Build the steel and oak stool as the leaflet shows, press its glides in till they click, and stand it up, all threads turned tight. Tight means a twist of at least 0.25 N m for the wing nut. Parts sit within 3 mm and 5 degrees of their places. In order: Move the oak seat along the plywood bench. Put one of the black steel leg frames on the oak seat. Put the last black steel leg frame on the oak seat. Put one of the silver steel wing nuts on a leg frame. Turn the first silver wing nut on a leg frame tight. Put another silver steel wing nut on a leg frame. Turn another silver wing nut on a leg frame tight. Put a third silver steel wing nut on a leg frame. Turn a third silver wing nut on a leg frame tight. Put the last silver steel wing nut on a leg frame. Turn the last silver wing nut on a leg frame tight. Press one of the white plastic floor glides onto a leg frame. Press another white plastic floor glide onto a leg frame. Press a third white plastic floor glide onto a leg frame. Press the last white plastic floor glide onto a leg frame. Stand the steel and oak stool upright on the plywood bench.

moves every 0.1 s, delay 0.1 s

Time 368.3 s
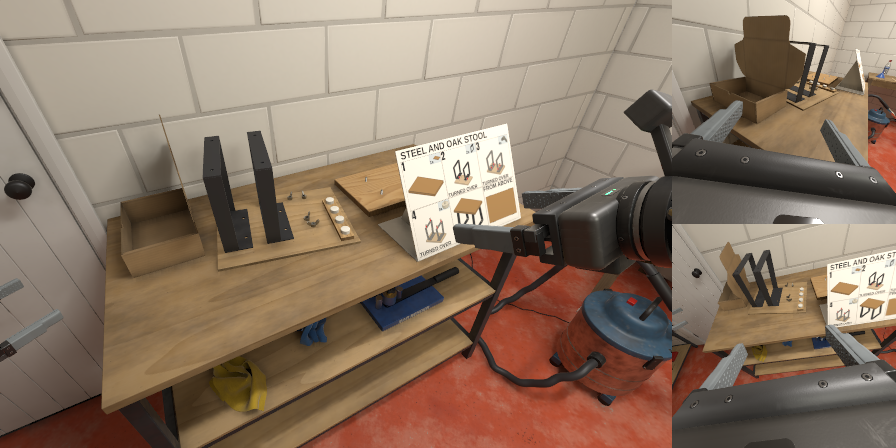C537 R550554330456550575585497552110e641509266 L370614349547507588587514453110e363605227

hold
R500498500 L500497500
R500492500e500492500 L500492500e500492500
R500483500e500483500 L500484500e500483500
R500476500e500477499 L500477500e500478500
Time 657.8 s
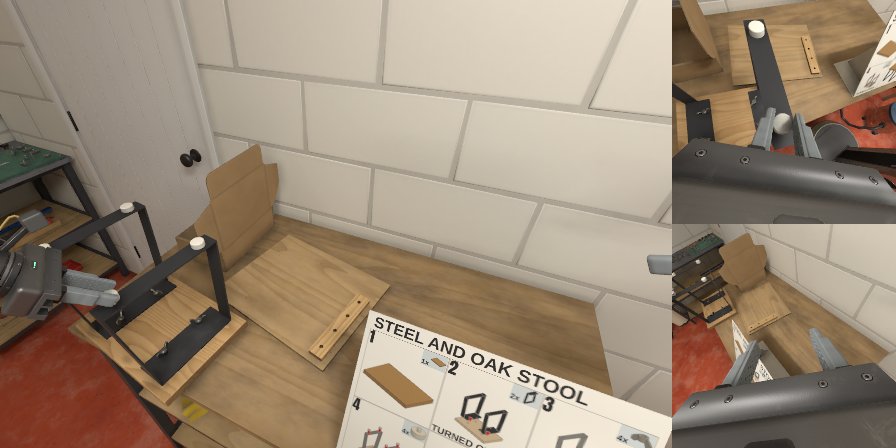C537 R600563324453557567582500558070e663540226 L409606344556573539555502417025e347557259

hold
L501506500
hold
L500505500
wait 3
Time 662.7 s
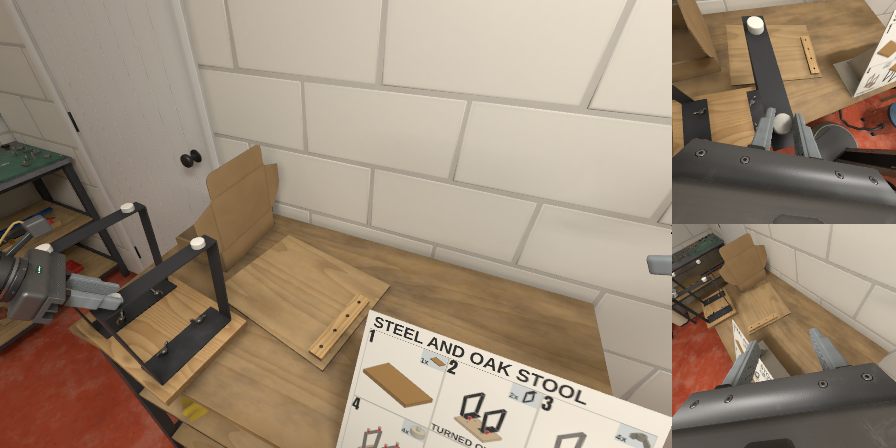C537 R600563324453557567582500558070e662540226 L409608345557572539555501417025e346557260

hold
L498518501
L498519501
hold
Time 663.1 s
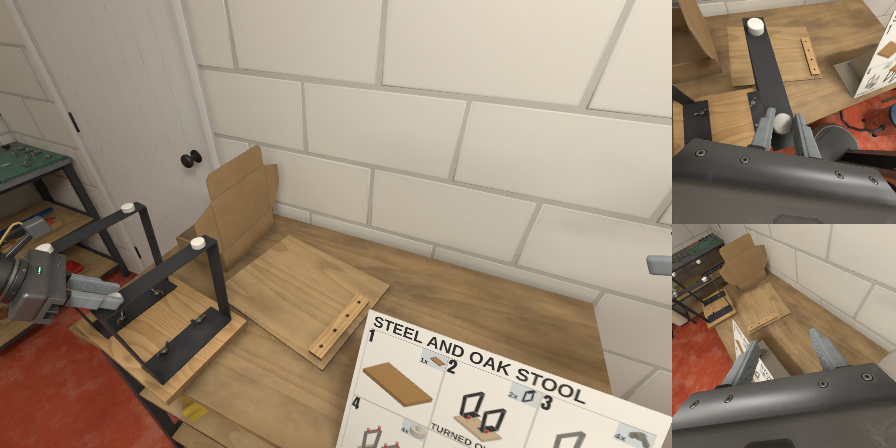C537 R600563324453557567582500558070e662540227 L409608345558571540555502417026e346557260

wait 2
L499517501
L499515501
L499512501
L499510501
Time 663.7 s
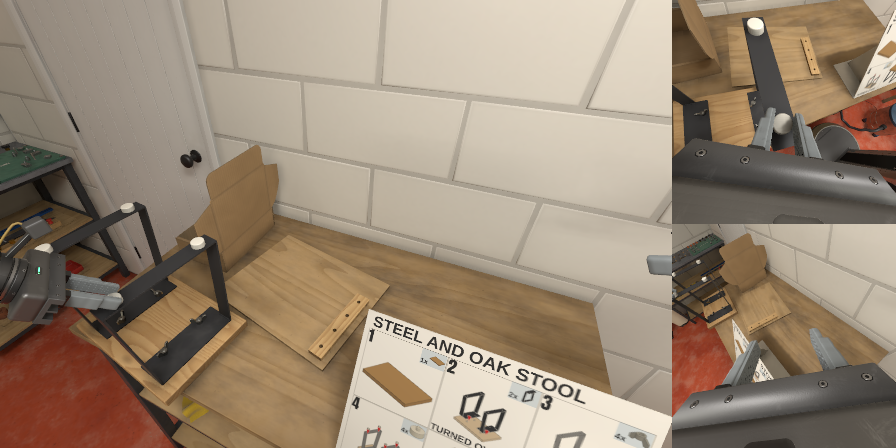C537 R600563324453557567582500558070e662540226 L409608345557572540555502417025e346557259

L499508501
L499505501
L499503501
L499500501
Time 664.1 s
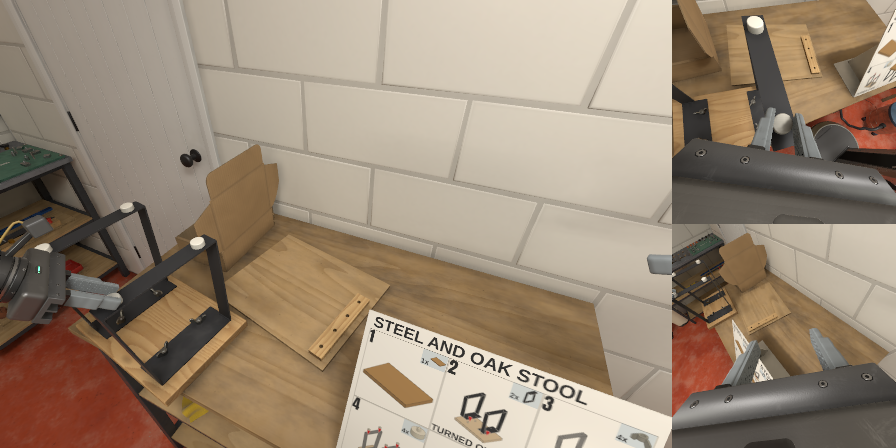C537 R600562324453557567582500558070e663540226 L409608344557573539555502417025e347557259

L499498501
L499495501
L499493501
L500500500
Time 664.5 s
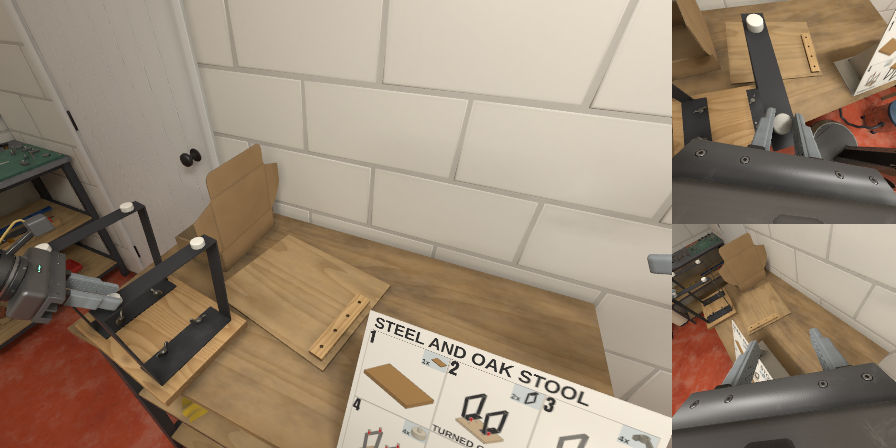C537 R600562324453557567582500558070e663539225 L410608343556574537555501417025e347557259

L499500500
L499500500
hold
hold
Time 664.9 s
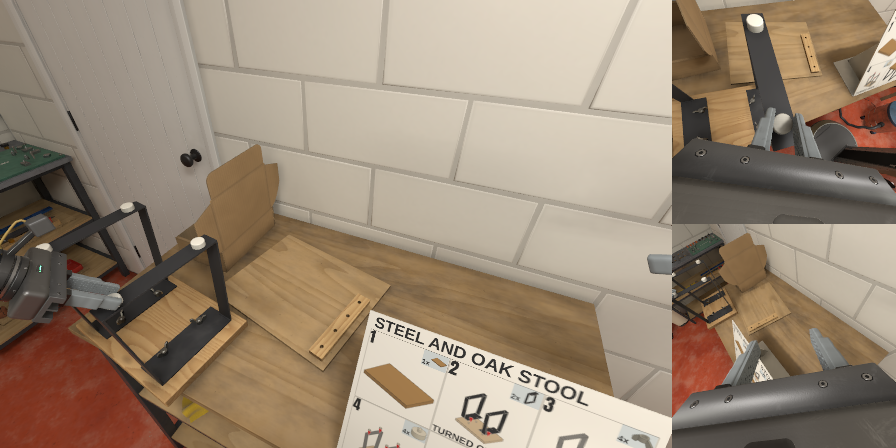C537 R600563324453557567582500558070e663540226 L410608344556574538555501417025e347557259

hold
L499500501500500500520
hold
hold
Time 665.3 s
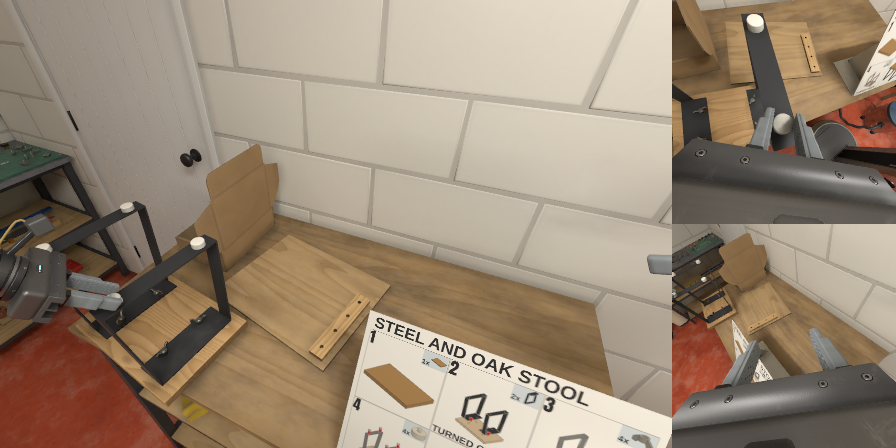C537 R600563324453557567582500558070e663540226 L410608344556574538555501417042e347557260

hold
L499497499
L496487496
L492476494
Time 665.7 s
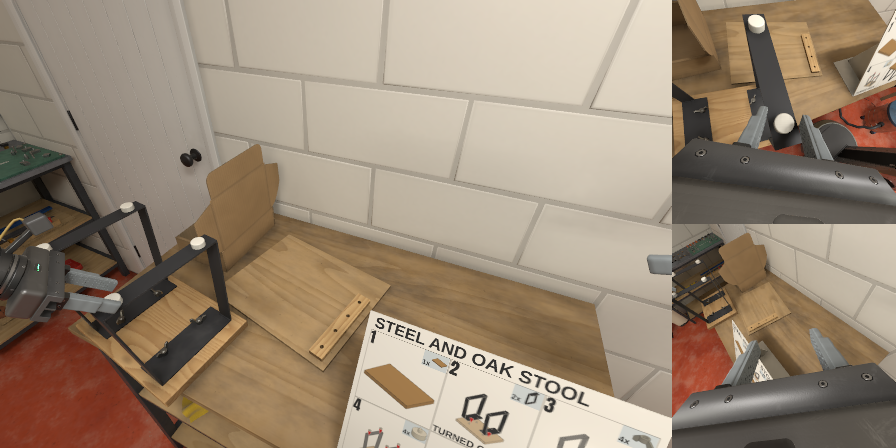C537 R600563324453557567582500558070e663540225 L409606343556574538555501417045e347557259

L490471493
L491474493
L494485496
hold
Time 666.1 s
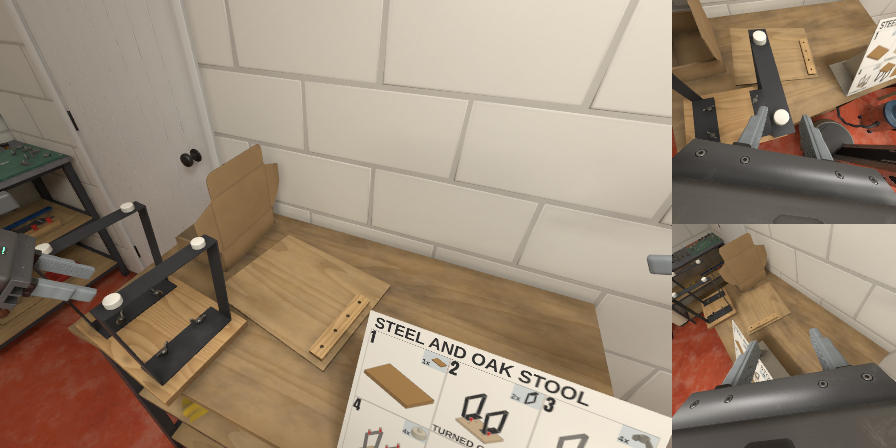C537 R600562324453557567582500558070e663540226 L405596341556573538555501417045e347556257

hold
hold
hold
hold
B500500498
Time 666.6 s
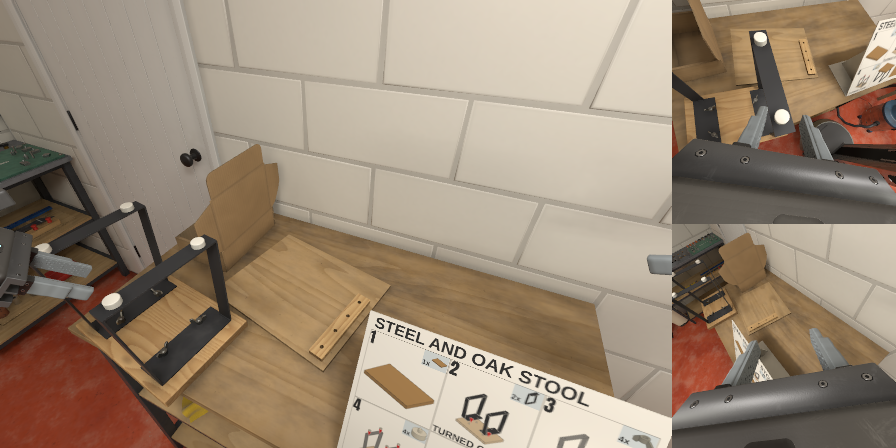C537 R600563324453557567582500558070e663540225 L405596341556574538555501417045e347556257

B500500492
B500500484
B500500476
R501500499 L502499500 B500500469
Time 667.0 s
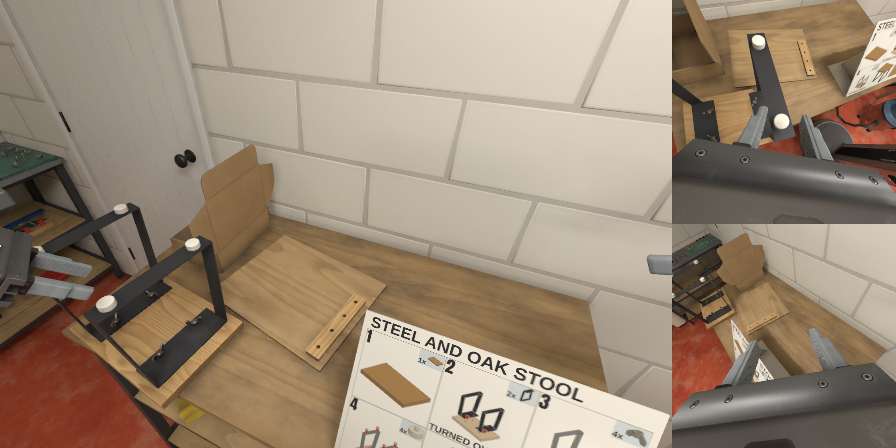C537 R600562324453557567582500558070e663540224 L405596341556573538555501417045e348556258

R502500499 B500500463
B500500456
B500500449
B500500443
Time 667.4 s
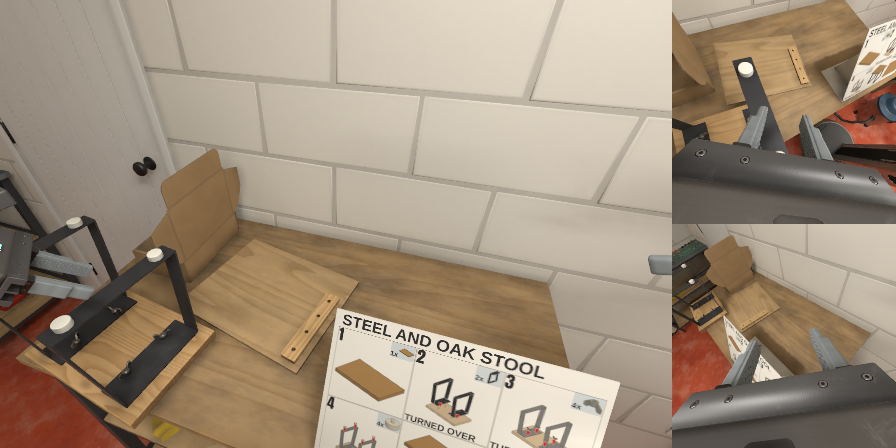C537 R600562324453557567582500558070e663540222 L405596341556574538555501417045e348556260

R501500499 L501500500 B500500439
B500500434
L501500500 B500500430
B500500426
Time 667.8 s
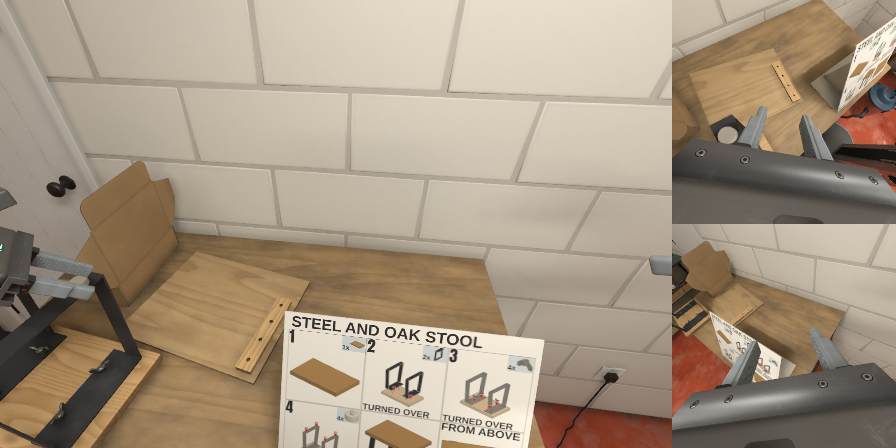C537 R601563324453557567582500558070e663540220 L406596341556574538555501417045e348556261

B500500422
B500500421
B500500420
B500500418
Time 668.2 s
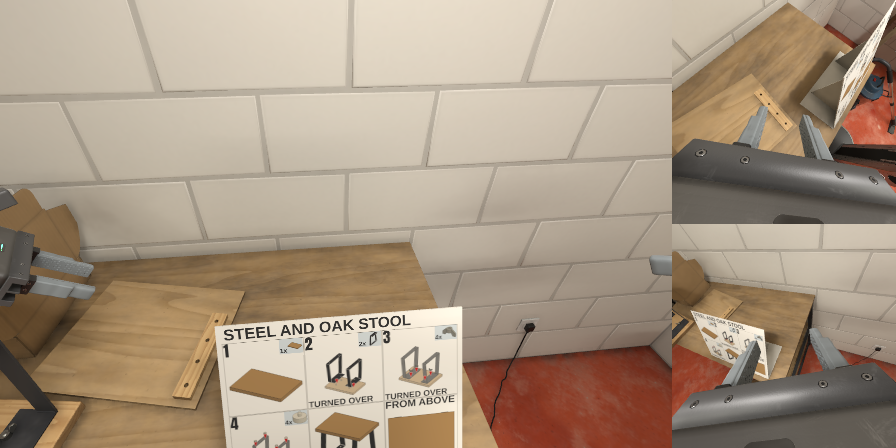C537 R601563324453557567582500558070e663540220 L406596341556574538555501417045e348556262

B500500418
B500500418
B500500419
B500500421
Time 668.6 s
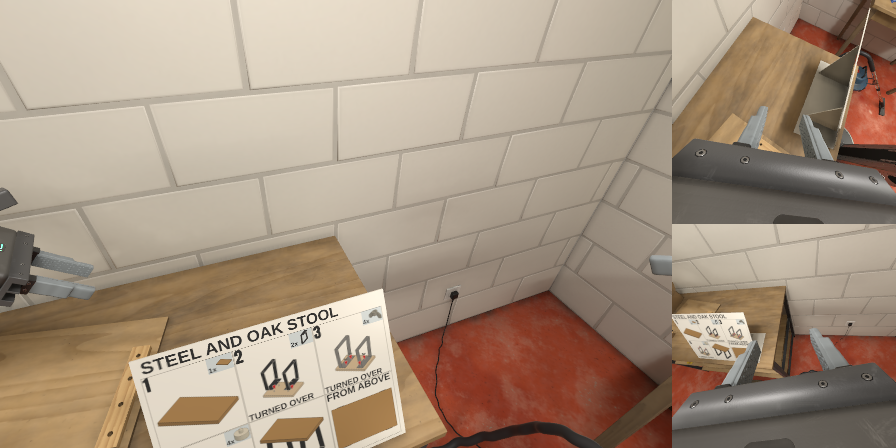C537 R601563324453557567582500558070e663540220 L406596341556574538555501416045e348556262

L500500500 B500500423
B500500426
B500500430
B500500435
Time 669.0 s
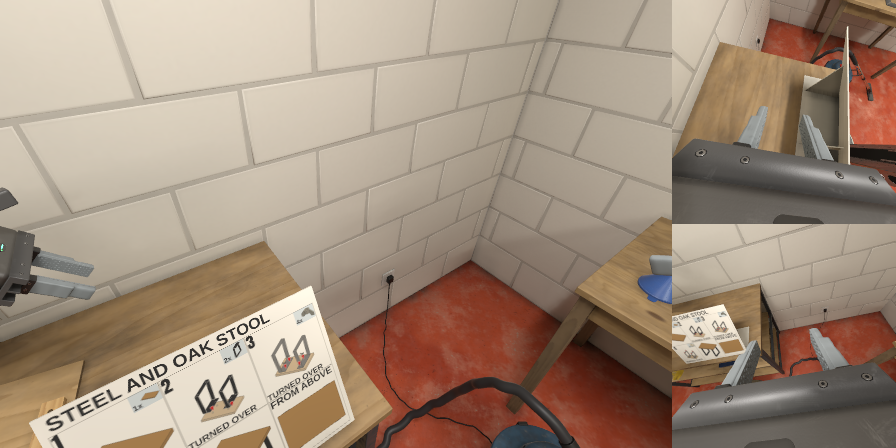C537 R600563324453557567582500558070e663540221 L406596341556574538555501417045e348556261

B500500441
B500500446
L499500499 B500500452
B500500459
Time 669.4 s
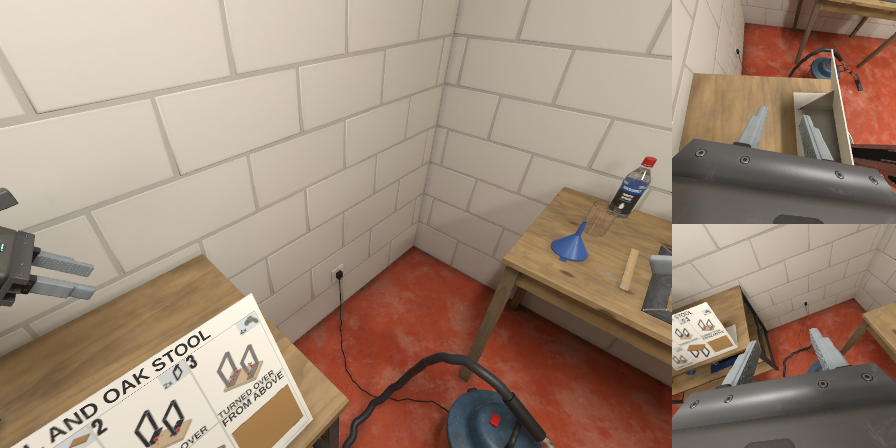C537 R600563324453557567582500558070e663540222 L406596341556574538555501417045e348556260

B500500465
R499500500 B500500472
R499500501 L499500500 B500500479
B500500487
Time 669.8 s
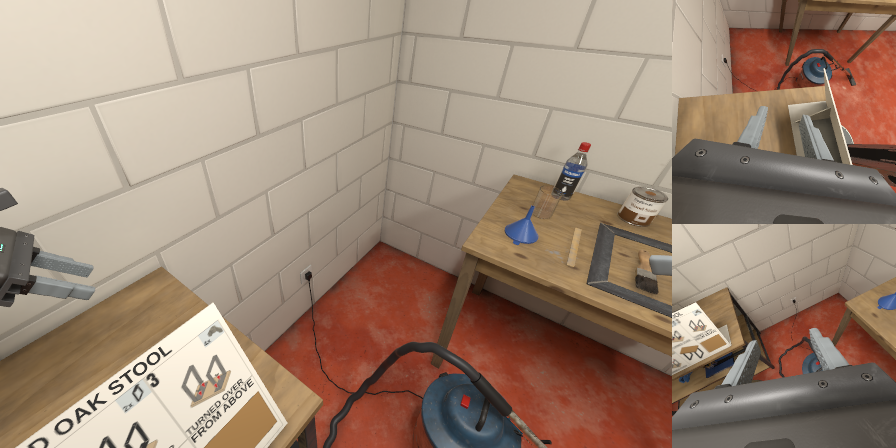C537 R600563324453557567582500558070e663540224 L406596341556574538555501417045e347556258

R499499501 L498500499
B497500498
R499500500 B492500497
B485500493
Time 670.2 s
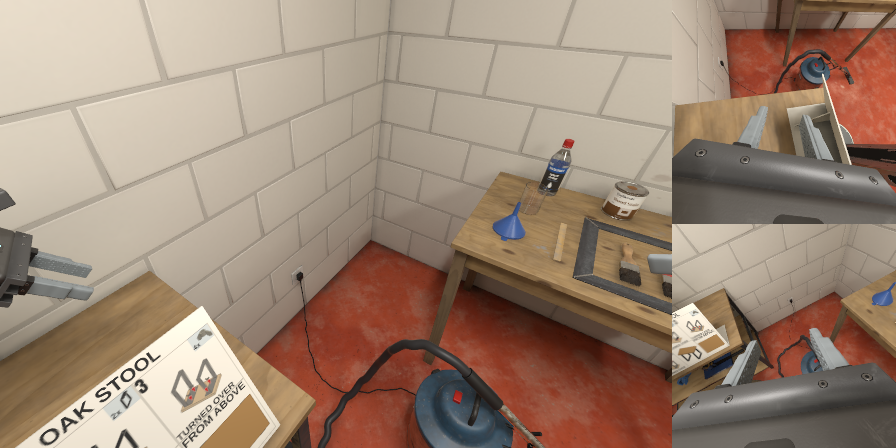C537 R600563324453557567582500558070e663539224 L405596341556574538555500417045e347556255

B479500490
B472500487
B467500484
B462501481
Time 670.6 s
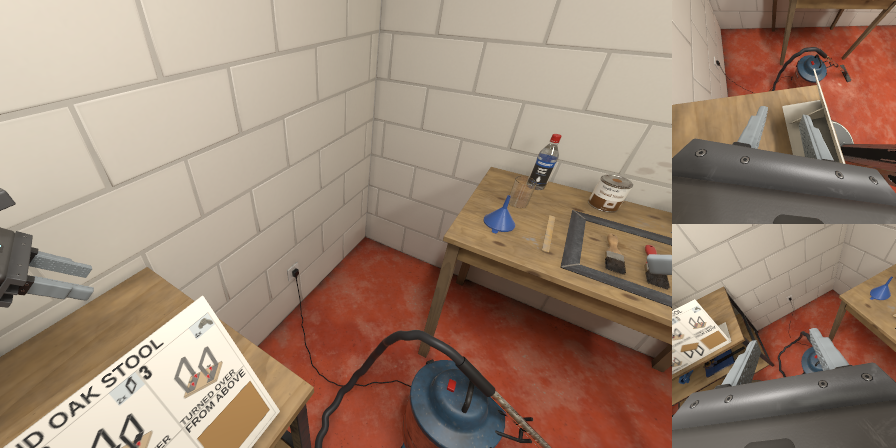C537 R600563324453557567582500558070e663540222 L405596341556574538555501417045e347556255

B456501478
R500499498 L501499499 B451501477
B447501476
B442501472
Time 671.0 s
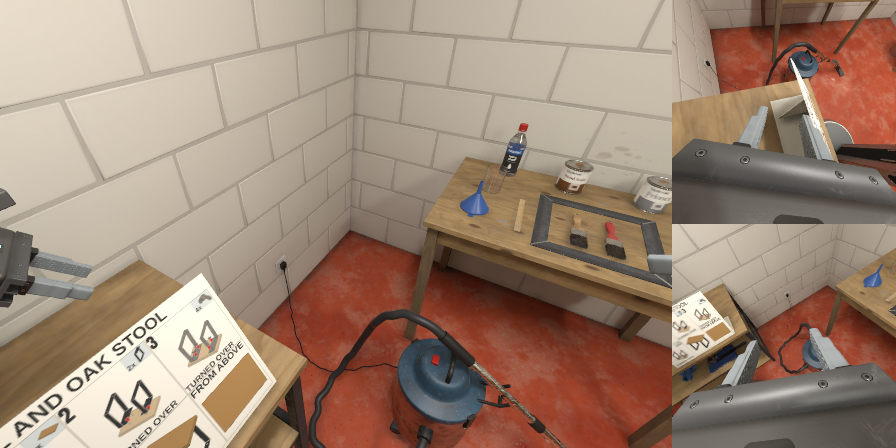C537 R600563324453557567582500558070e662540220 L405596341556574538555501417045e347556255

B438502471
B436502469
B433502469
L499500500 B431502468
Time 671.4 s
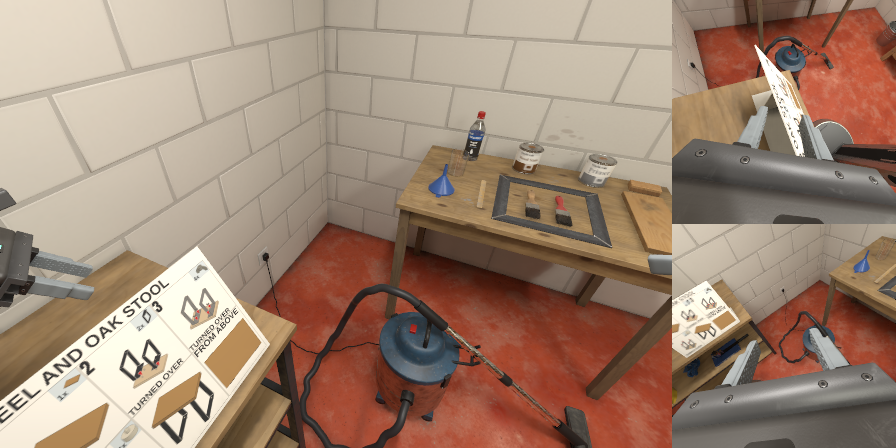C537 R600563324453557567582500558070e662540220 L405596341556574538555501417045e347556255

L499500500 B429502467
B428502467
B428502466
R500500500 B428503465
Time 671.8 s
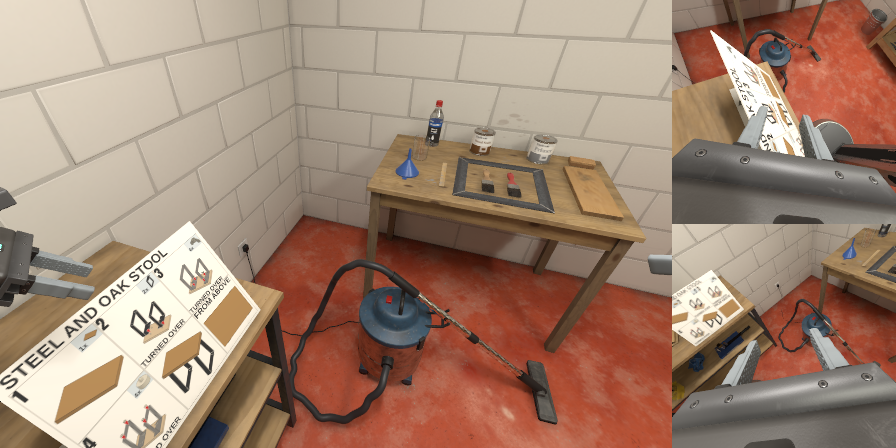C537 R600563324453557567582500558070e662540219 L405596341556574538555501417045e347556255

B429503466
B430502469
B431502470
B434502469
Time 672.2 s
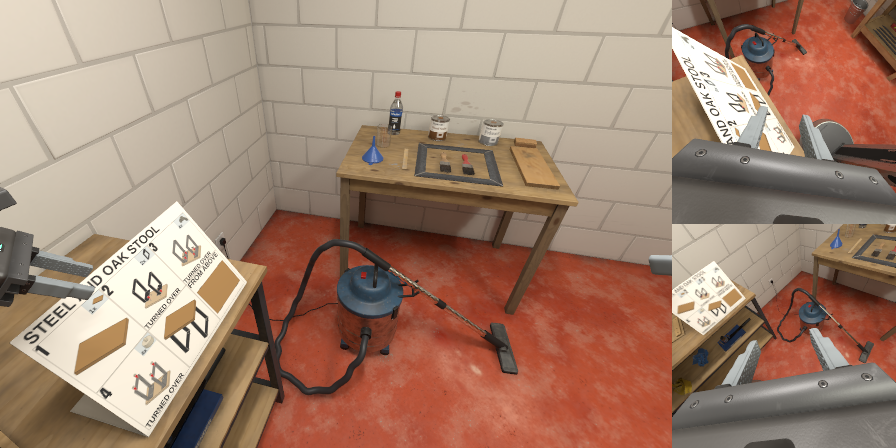C537 R600563324453557567582500558070e662540219 L405596341556574538555501417045e346556255

B438502470
B441502473
B444502475
B449501477
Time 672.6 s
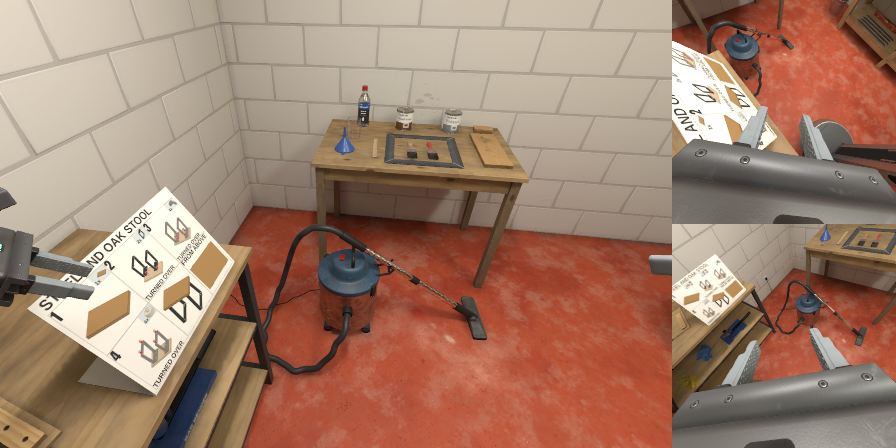C537 R600562324453557567582500558070e662540221 L405596341556574538555501417045e347556256

R499500501 B454501480
B460501481
B465501483
R500501504 L500501502 B470501486
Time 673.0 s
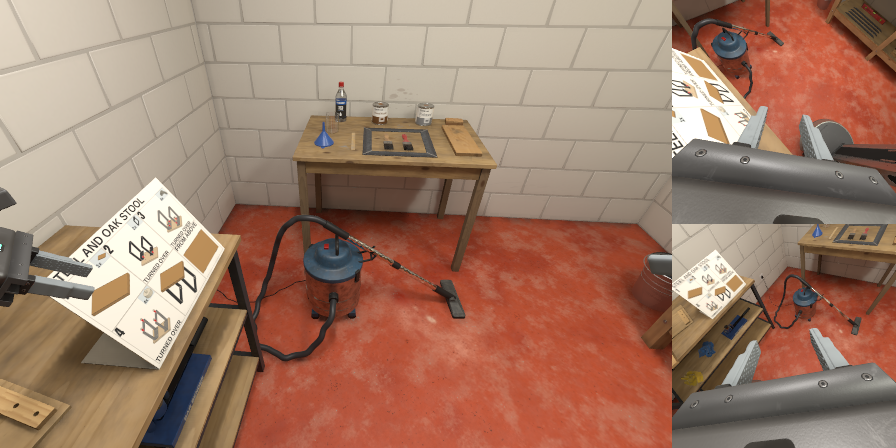C537 R600562324453557567582500557070e663540223 L405596341556573538555501417045e347556257

R500501503 B476501489
B482501493
B488501496
hold
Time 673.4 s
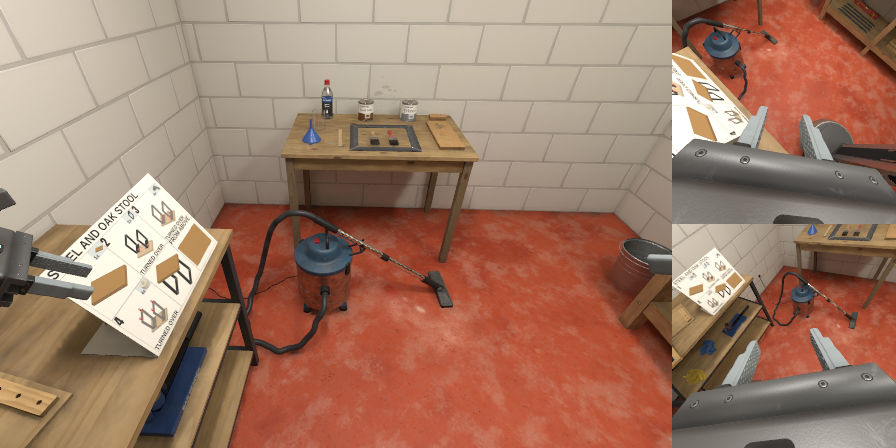C537 R600562324453557567582500557070e663540226 L405596341556573538555501417045e347556257

B499500501
B500500505
B500500512
B501500519
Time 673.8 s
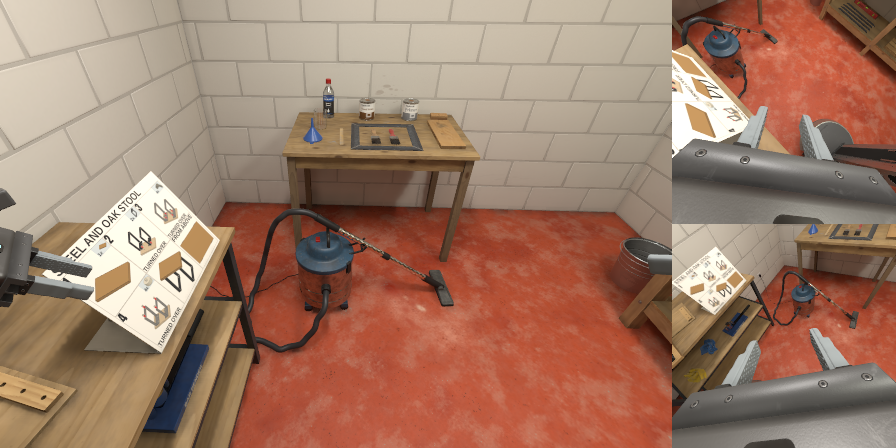C537 R600563324453557567582500558070e663540226 L405596341556574538555501417045e347556255

B500500526
R498500501 L498500499 B500500532
B500500538
B500500544
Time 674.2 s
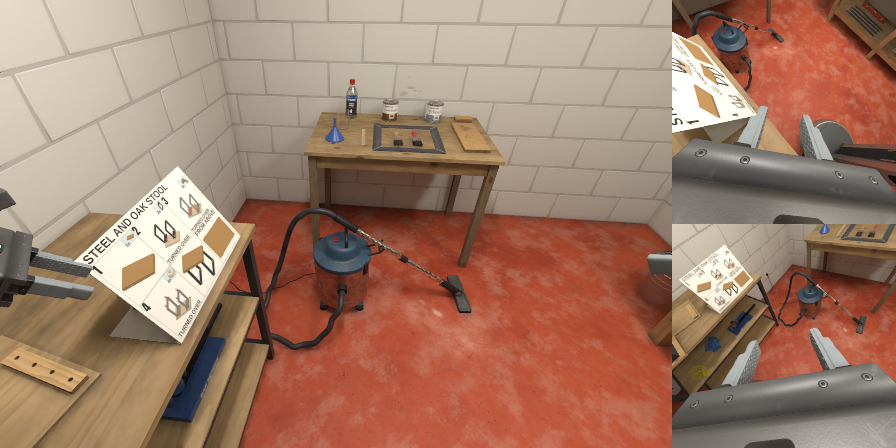C537 R600563324453557567582500558070e663539229 L405596341556574538555501417045e346556254

L500500500 B500500549
B500501554
R499499499 L499500499 B500501559
B500501562
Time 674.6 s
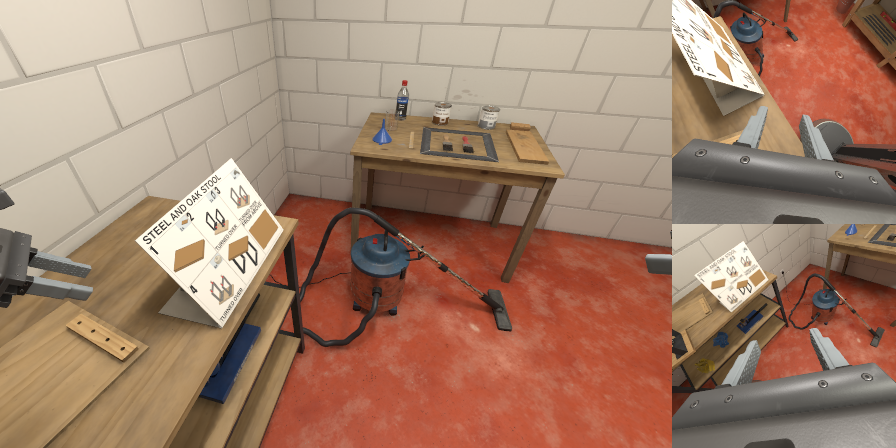C537 R600563324453557567582500558070e663539230 L405596341556574538555501417045e346556253

B500501566
B499501571
B499501574
B500501576
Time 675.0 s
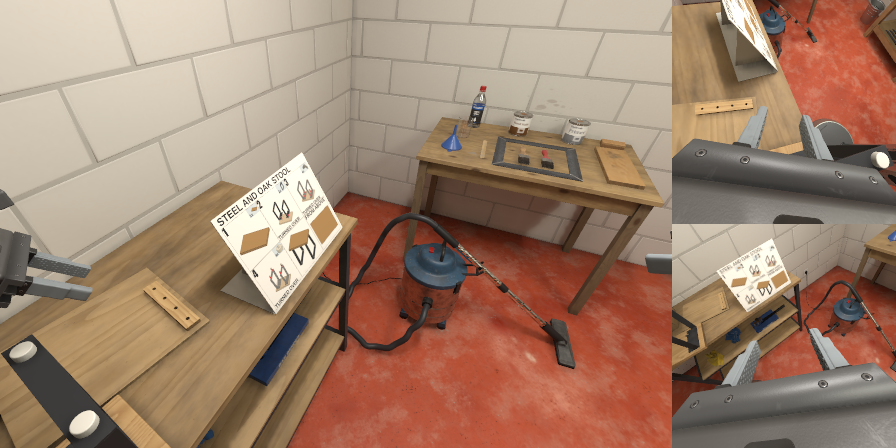C537 R600563324453557567582500558070e662539230 L405596340556574538555501417045e346556251

R499499500 L499500499500499500500 B500501578
B499501580
B499501583
R500500499 L500499499 B500501584
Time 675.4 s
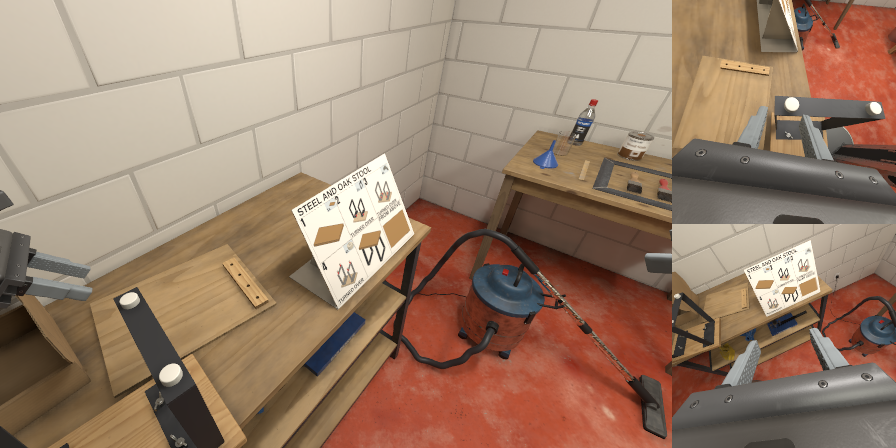C537 R600562325453557567582500558070e662539231 L405596340556574538556501417045e346556251

B500501583
B499501584
B499501584
B499501582
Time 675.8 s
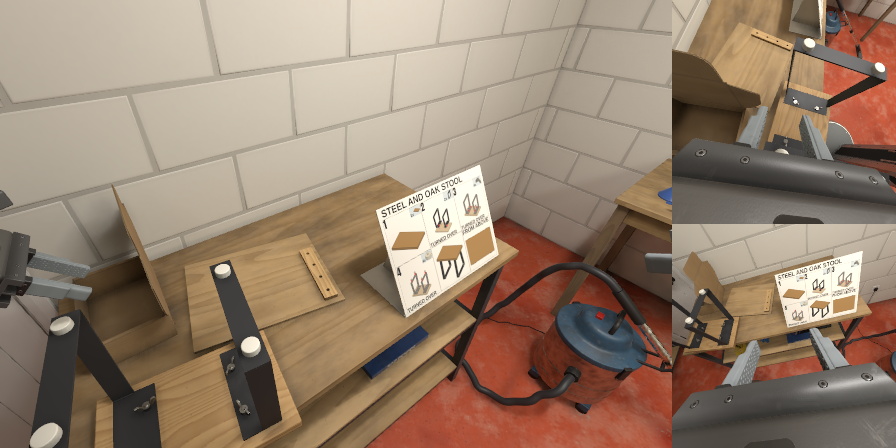C537 R600563325453557567582500558070e663539231 L405596340556574538556501417045e346556251

B499501581
B499501580
B499501576
B499501574
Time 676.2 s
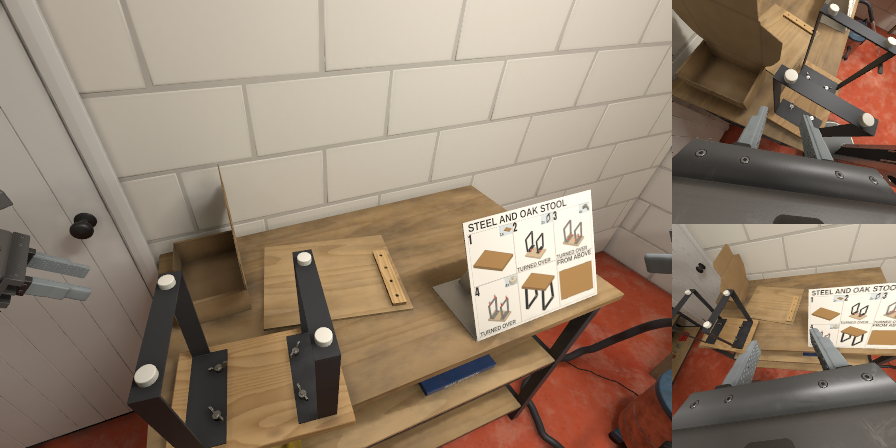C537 R600562325453557567582500558070e663539231 L405596340556574538556501417045e346556251

B499501570
B499501568
B499501564
B499501559
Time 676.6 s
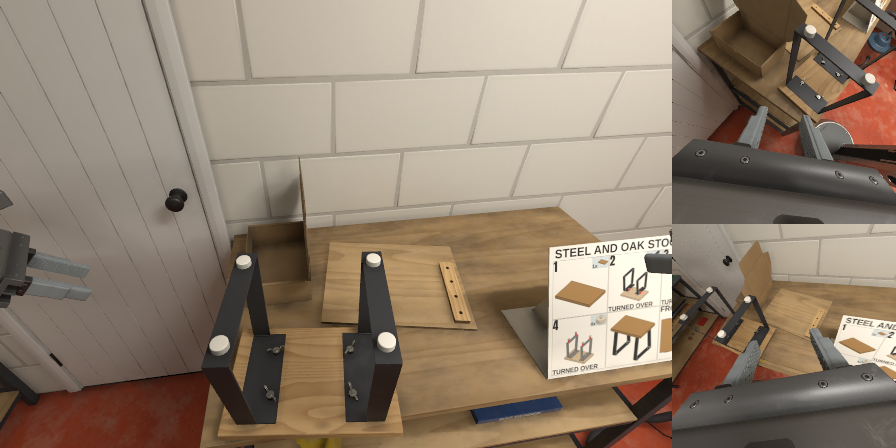C537 R600563325453557567582500558070e663539230 L405596340556574538556501417045e346556252

L501500500 B499501554
R501500499 B499501549
B499501543
B499501538
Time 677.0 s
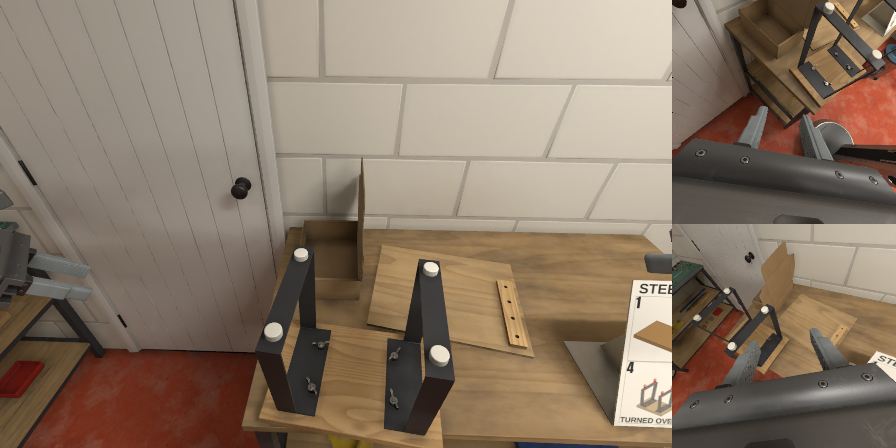C537 R600562324453557567582500558070e663539228 L405596340556574538556501417045e346556254

B500501533
B500501527
R501500500 L501500501500501500500 B499501520
B499501514
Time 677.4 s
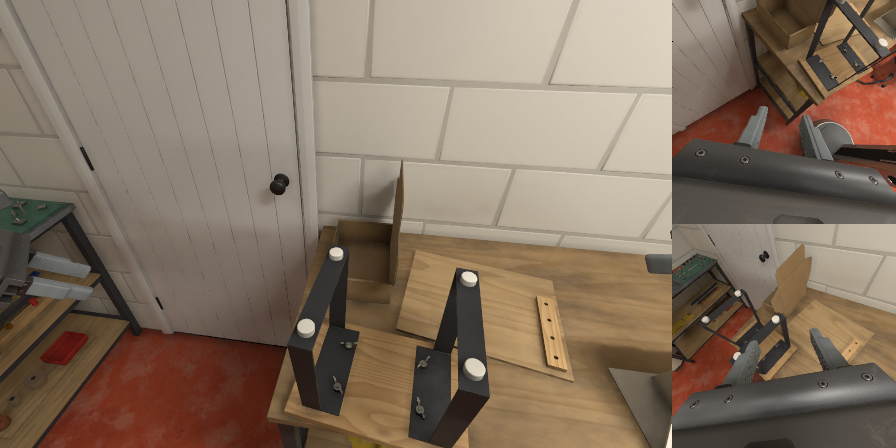C537 R600562324453557567582500558070e663539226 L405596340556574538556501417045e347556255

R502500498 B499501508
hold
hold
hold
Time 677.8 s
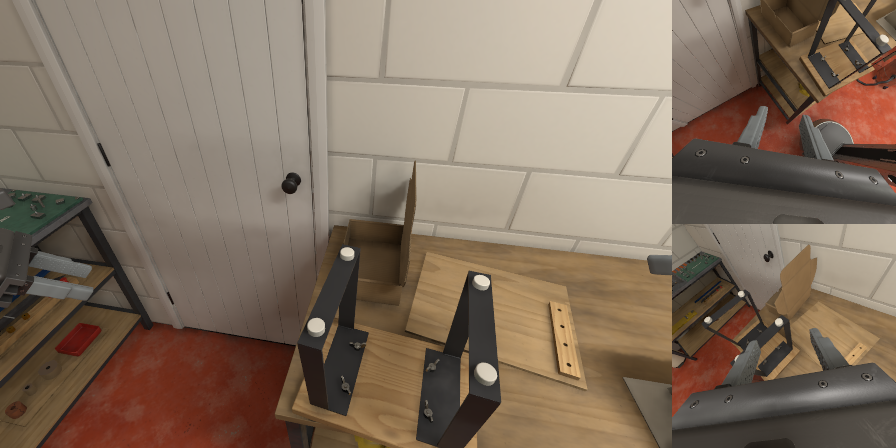C537 R600563324453557567582500558070e663540226 L405596341556573538555501417045e347556257

L500500501
hold
hold
hold
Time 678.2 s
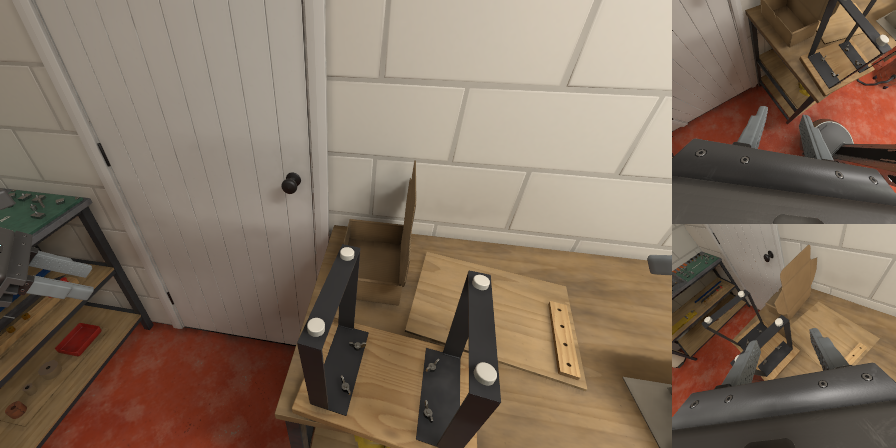C537 R600563324453557567582500558070e663540225 L405596341556574538555501417045e347556257

R498512503501498502474 L512506497501503497500 B500500500
R495526508502495505500 L526514495502507493500
R493539512504492507500 L538521493502511490500
R492546515505491508500 L545524492503513488500
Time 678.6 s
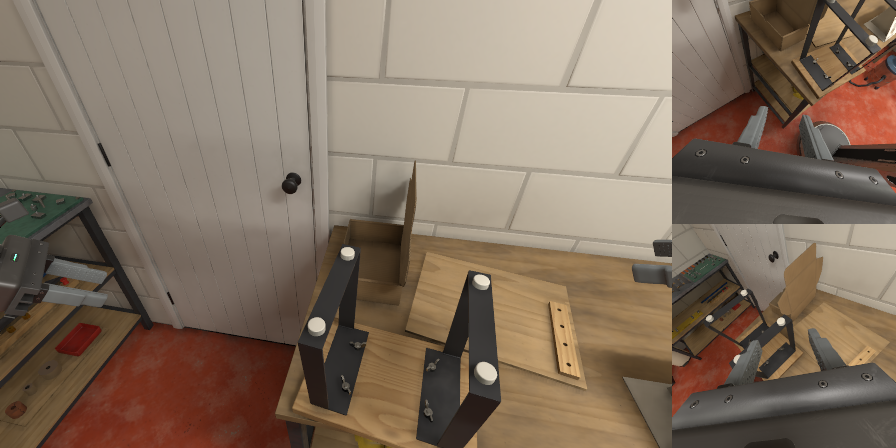C537 R598572327445552565578503563051e664544226 L415601339566568534547498412045e347557257

R492550515505491509500 L548526491503514487500
R491550515505491509500 L548527490503514486500
R491549515505490509500 L548527490503513486500
R491549515505490509500e498511531 L547526490503513486500
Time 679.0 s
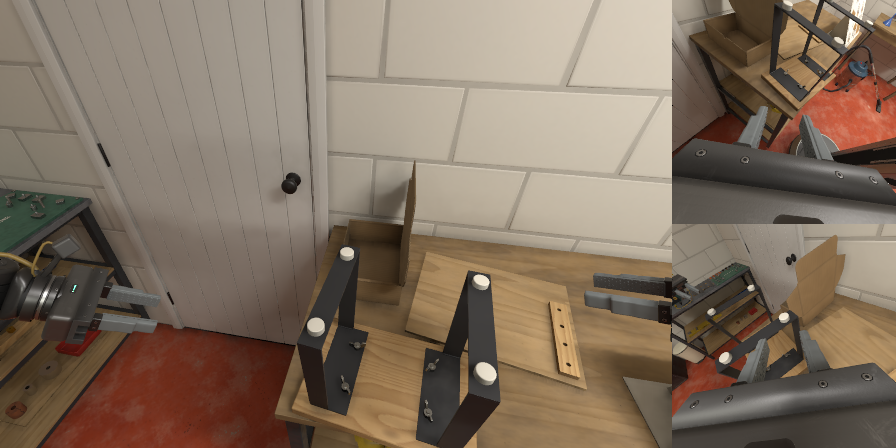C537 R594593334431540560568507573044e664551233 L435612335583552521528495404045e348557265

R491550514505490509500e495514539 L547526490503514486500
R491550515505491509500 L547526490504514486500e517510550
R491550515505491509500 L547527490504514487500
R491549514505491509500 L547527490503514487500
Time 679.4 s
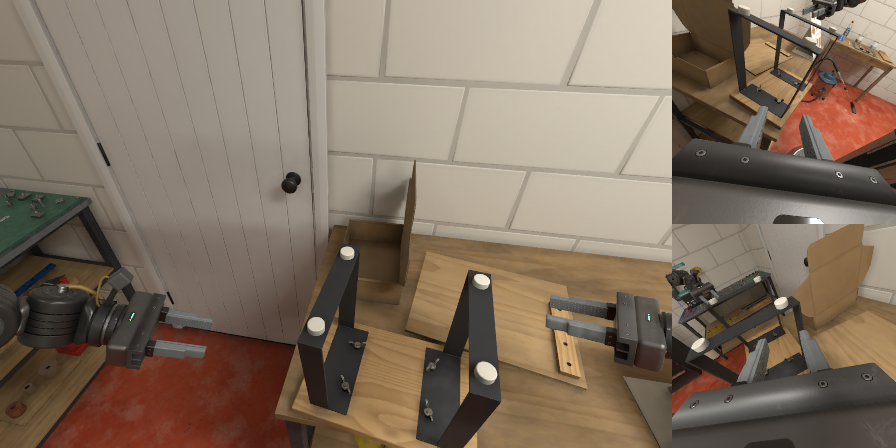C537 R590614340418526551555510583044e660559250 L455623331594534505507496400045e355561285

R491549514505491509500 L546528489503514487500
R491549515505491508500 L544529491503513487500
R489548516504491508500 L539532495503512487500
R487547517504492508500 L534537498503512488500
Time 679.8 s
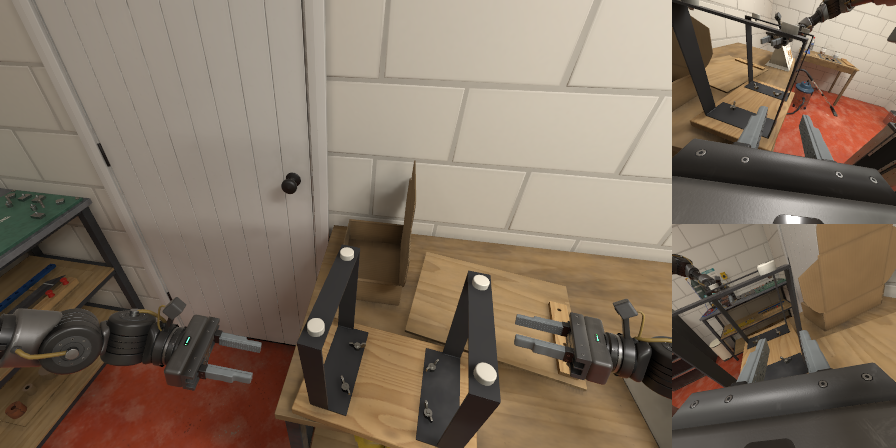C537 R586635346409513540541510590044e650580266 L473636328598516487487501401045e370575305

R485546519504493507500 L530541501502511489500
R485544519504494506500 L526542504502510490500
R488536515503495505500e449554516 L520535503502508492500
R491525511501497504500 L514525502502506494500
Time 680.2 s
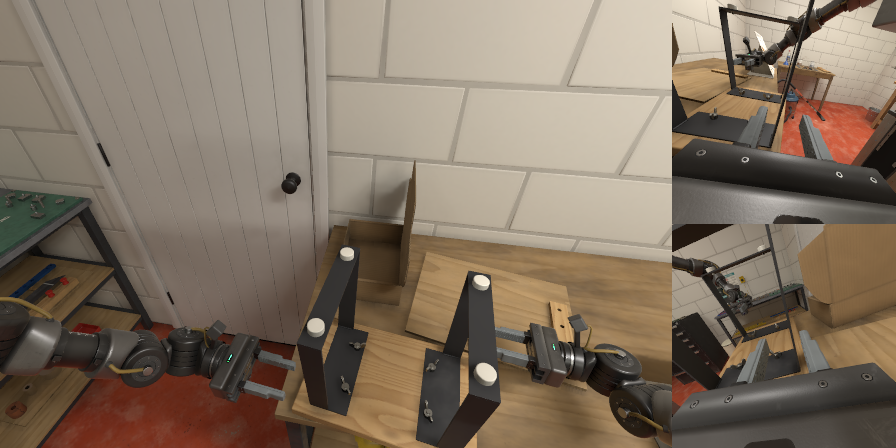C537 R580653352405502531531509595044e629607275 L484652329596502472472507404045e388596313

R496510506 L506512501
L502504500
R501499500501500500500
hold
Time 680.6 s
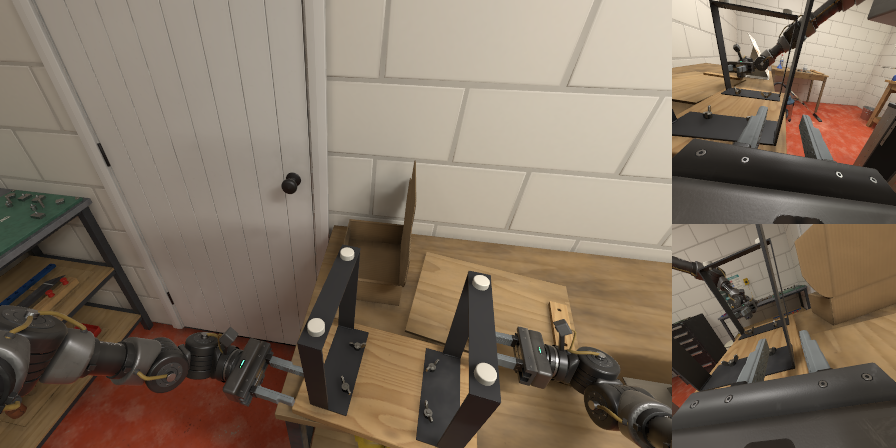C537 R579656354405500530530509595044e623611277 L486656329595500470470509405045e392600313

hold
R500500501
hold
hold
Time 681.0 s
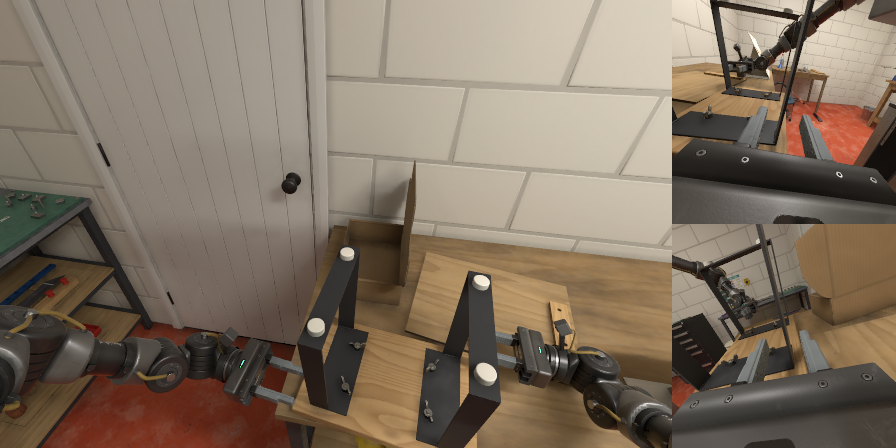C537 R579656354405500530530509595044e623611277 L486656329595500470470509405045e392600313

R490499504 L510500497
R481500509 L520500495
R475500511 L525500493
R475500509 L524500493
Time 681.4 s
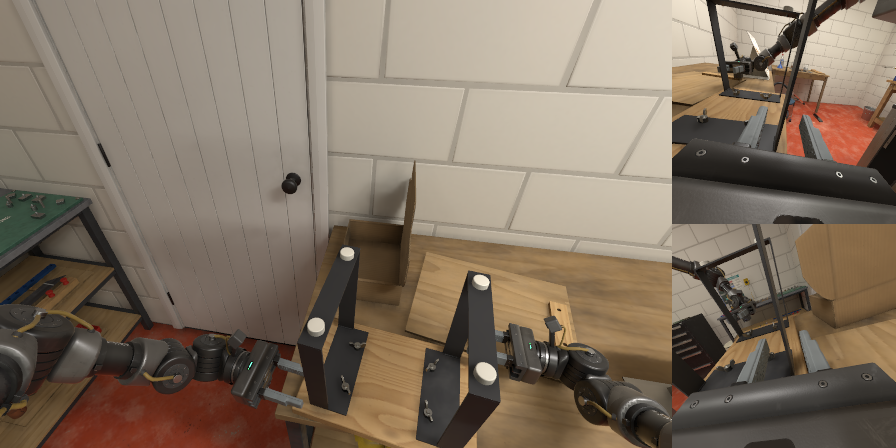C537 R573656357405500530530509595044e620611280 L493656328595500470470509405045e395601315

R474500508 L524499492
R476499507 L523499493
R485499504 L515500495
R495500502
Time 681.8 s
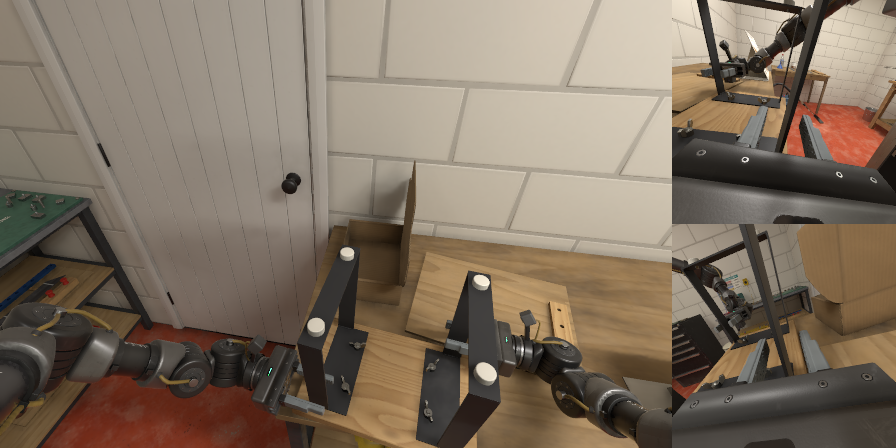C537 R563656360404500530530509595044e617611282 L502656325595500470470509405045e400602317

hold
R500500499500500500460 L499500500500500500460
R500500499500500500460 L499500500500500500460
R500500500500500500460 L500500500500500500460
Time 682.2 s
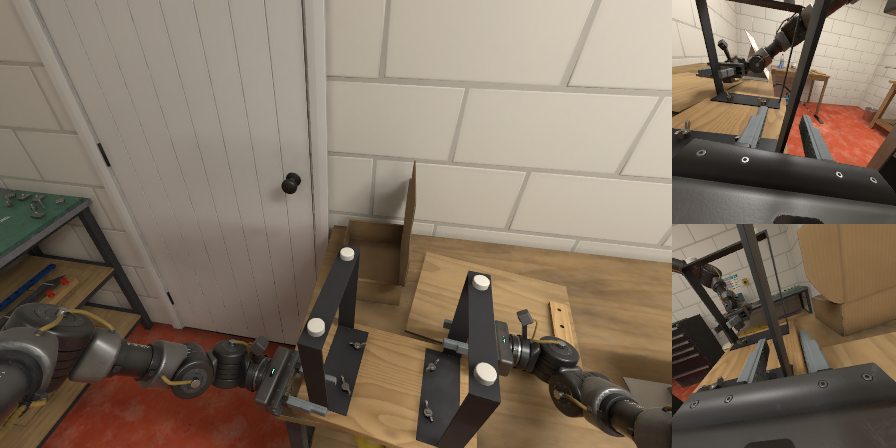C537 R563656360405500530530509595044e617611282 L502656325595500470470509405036e399602317

L500500500500500500464
hold
hold
R500500500500500500460
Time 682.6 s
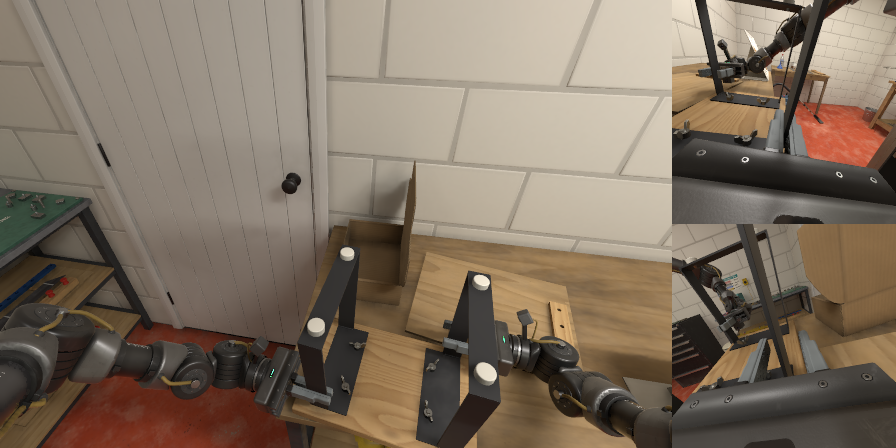C537 R563656360405500530530509595027e617611283 L502656325596500470470509405004e399603317

hold
L500499501500500500500
hold
hold
hold
